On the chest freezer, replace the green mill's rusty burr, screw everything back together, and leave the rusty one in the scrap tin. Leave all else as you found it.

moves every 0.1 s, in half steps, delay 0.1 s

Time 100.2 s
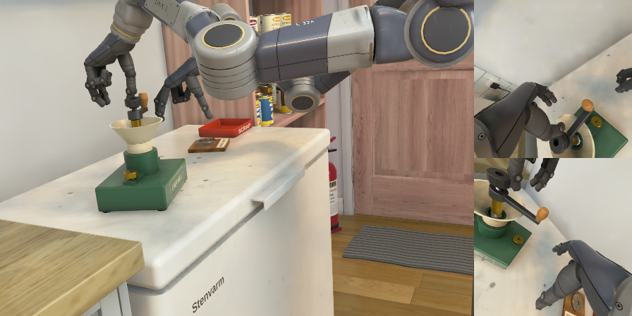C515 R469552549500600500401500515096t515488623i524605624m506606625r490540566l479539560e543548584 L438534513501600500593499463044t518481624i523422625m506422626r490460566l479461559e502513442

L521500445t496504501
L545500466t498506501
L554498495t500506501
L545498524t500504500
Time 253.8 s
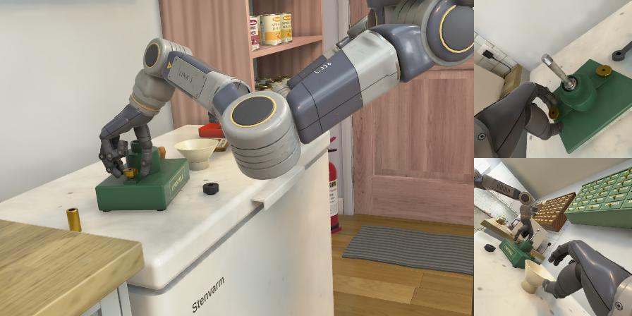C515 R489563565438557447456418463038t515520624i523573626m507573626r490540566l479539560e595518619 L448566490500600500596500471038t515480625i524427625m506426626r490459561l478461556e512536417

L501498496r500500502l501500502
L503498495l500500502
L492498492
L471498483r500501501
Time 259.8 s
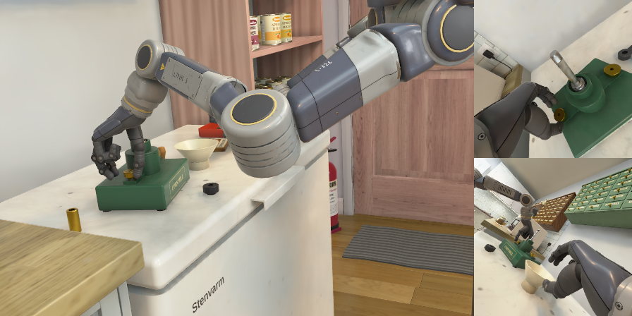C515 R489564564438557447456418463038t515520624i523573626m507573626r490540566l479539560e595518619 L443566488500600500596500471040t515481625i524427625m506426626r490460566l478461559e511535417

L471498526t501496499
L489498540
L513498542t505496500
L532500535
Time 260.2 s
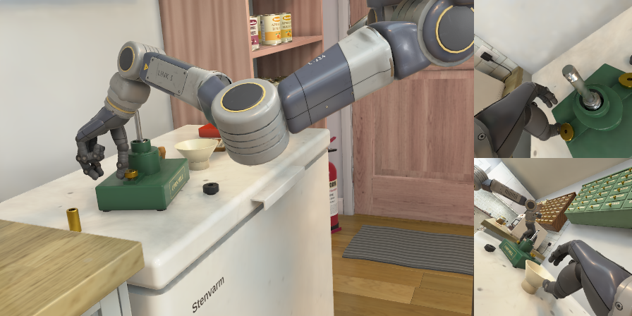C515 R489564564438557447456418463038t515520624i523573626m507573626r490540566l479539560e595518619 L436566491500600500596500471037t511478624i524427625m506426626r490460566l478461559e508532423

L545502514500498500500t506503501
L545502491t503505501
L532500469t501504500e513508468
L515498459t498503500
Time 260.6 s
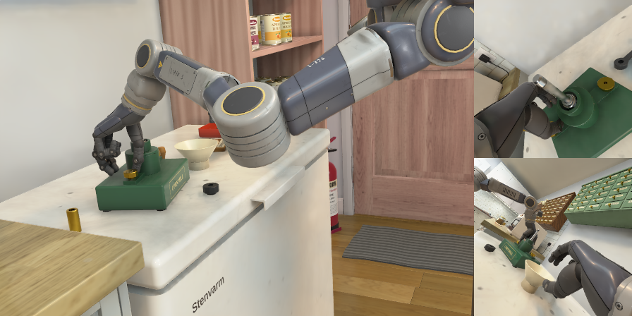C515 R489564565438557447456418463038t515520624i523573626m507573626r490540566l479539560e595518619 L443566496500600500596500471035t517477624i524427625m506426626r490460566l478461559e509534422

L494500460
L475500467t496501500
L463498484t496499500
L460498504t496496500
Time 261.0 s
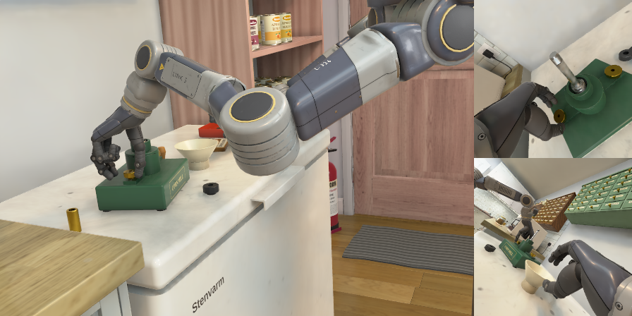C515 R489563565438557447456418463038t515520624i523573626m507573626r490540566l479539560e595518619 L443566488500600500596500471042t517484625i524427625m506426626r490460566l478461559e511535417

L471498526t499495500
L487498538t501494500
L510498541t504495500
L532500535t506498500
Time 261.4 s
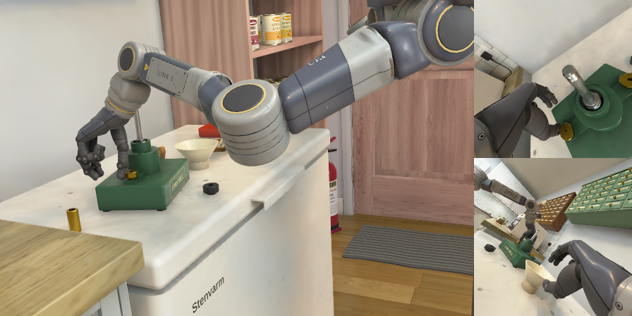C515 R489564564438557447456418463038t515520624i523573626m507573626r490540566l479539560e595518619 L436566491500600500596500471038t509479624i524427625m506426626r490460566l478461559e509532423

L546500517t506502500e503506495
L548502494t505505501e509508477
L533500469t502506501
L516500457t500504501
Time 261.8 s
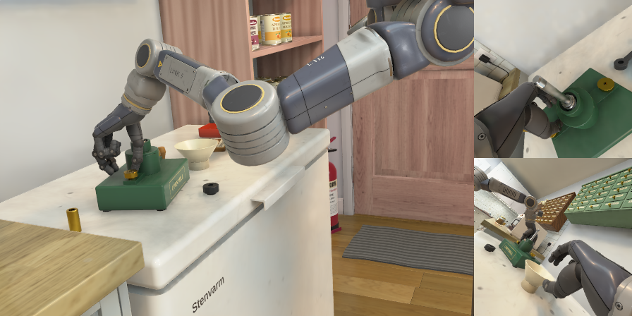C515 R489564565438557447456418463038t515520624i523573626m507573626r490540566l479539560e595518619 L444566496500600500596500471035t516476624i524427625m506426626r490460566l478461559e509533422

L494500458t498503500
L473500466t497501500
L461498483t496499499
L458498504t496496499
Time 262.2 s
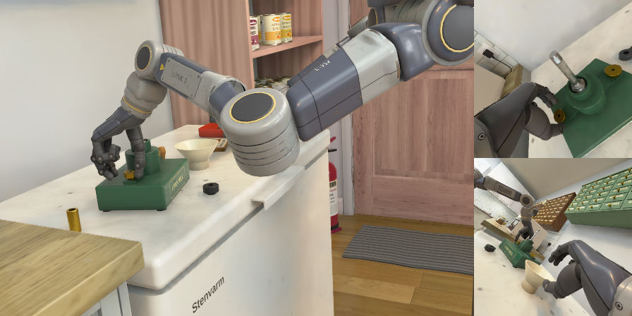C515 R489563565438557447456418463038t515520624i523573626m507573626r490540566l479539560e595518619 L443566488500600500596500471042t517484625i524427625m506426626r490460566l478461559e511535417

L469498526t498493499
L488498542
L511498545t504493500e490490525
L532500537t506497500
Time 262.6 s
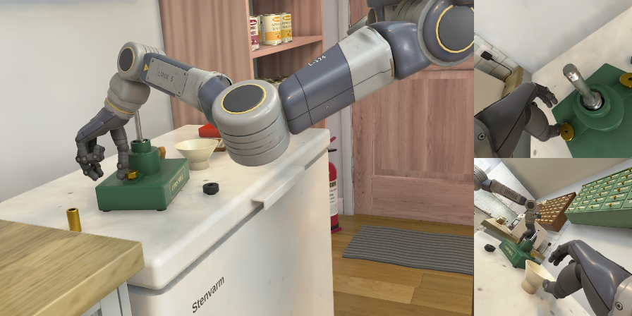C515 R489564564438557447456418463038t515520624i523573626m507573626r490540566l479539560e595518619 L436566491500600500596500471038t509479624i524427625m506426626r490460566l478461559e509532423

L546500517t507502501
L550500496t506506502
L536500470t502507502
L516500457t499504501
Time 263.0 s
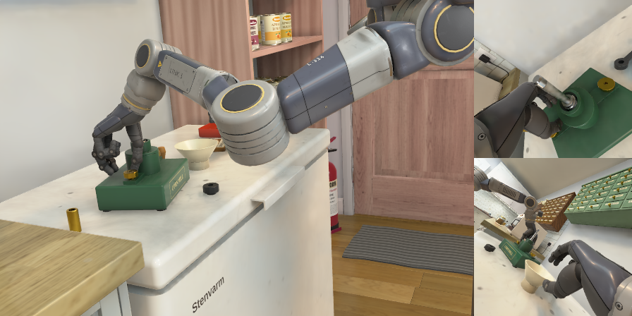C515 R489564565438557447456418463038t515520624i523573626m507573626r490540566l479539560e595518619 L442566496500600500596500471033t516474624i524427625m506426626r490460566l478461559e509533422

L494500458t498503500
L473500466t496501499
L461500485t497500499
L458498504t497497499
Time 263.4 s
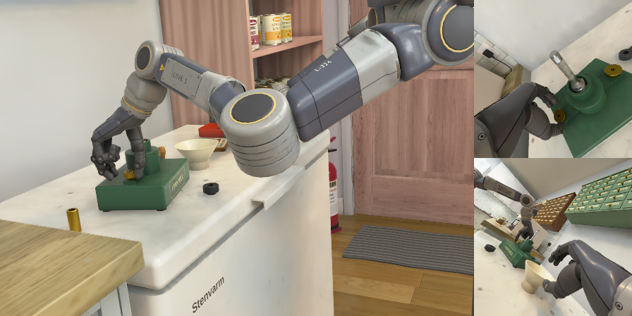C515 R489563564438557447456418463038t515520624i523573626m507573626r490540566l479539560e595518619 L443566488500600500596500471042t516483625i524427625m506426626r490460566l478461559e511535417

L472498528t499496500e482480533
L488498542t501496500
L511496545t505494500
L531498542t510493500
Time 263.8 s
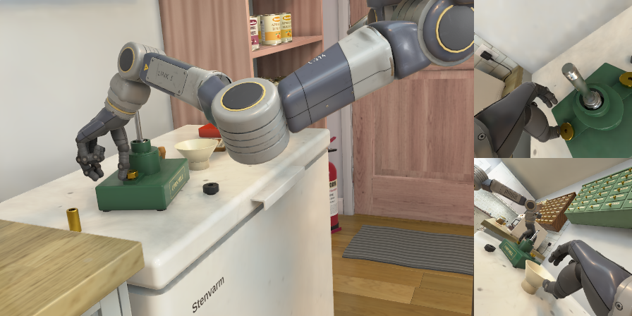C515 R489563564438557447456418463038t515520624i523573626m507573626r490540566l479539560e595518619 L436566491500600499596499471043t506484624i524427625m506426626r490460566l478461559e508532422

L547502521t512500501
L552502495t509505502
L542500469t505506501
L528498456t499504501
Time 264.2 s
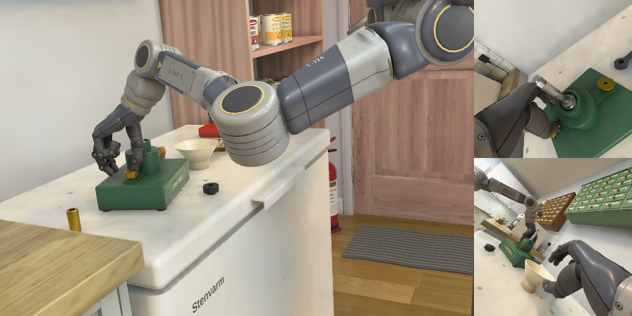C515 R489564565438557447456418463038t515520624i523573626m507573626r490540566l479539560e595518619 L444566496500600500596500471034t518476624i524427625m506426626r490460566l478461559e509534422

L515500469t497502500e510502473
L506500490t496501500
hold
L502498500
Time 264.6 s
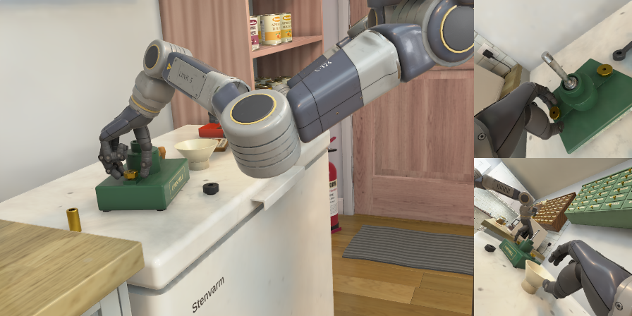C515 R489563564438557447456418463038t515520624i523573626m507573626r490540566l479539560e595518619 L447566490500600500596500471038t517479625i524427625m506426626r490460566l478461559e512535416

R501500498t500504500i501495500m500495500 L501498498500494500500t499495500i500504500m500505500
R493512489t500505500m500494500 L501500498500456500500i500505500m500506500
R485526481i500494500m500494500 L501502498500416500500t500495500i500505500m500506500
R483530482t500504500 L502500500500398500500t500495500i500505500m500506500e473486583
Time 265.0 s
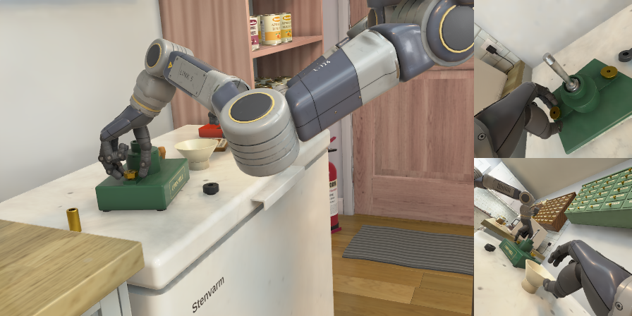C515 R489564564437557447456418463034t515522624i524570626m507571626r490540566l479539560e594519619 L447566490500600500597500478034t515477625i524429625m506429626r490460566l478461559e511535419

R484528485t500501500 L502498501500400500500t500496500i500505500m500506500
R486528485t500506499i500496499m500496499r500500499l500500499 L502498500499438502500t500495500i500505500m500501499
R488524484t500501500i500499500m500498500r500499500l501500500 L504500499498478500500t501500500i500505500
R495512489t500507498i500497499m500496498r500500499l500500499 L505500497t501496499i500502499m500505498
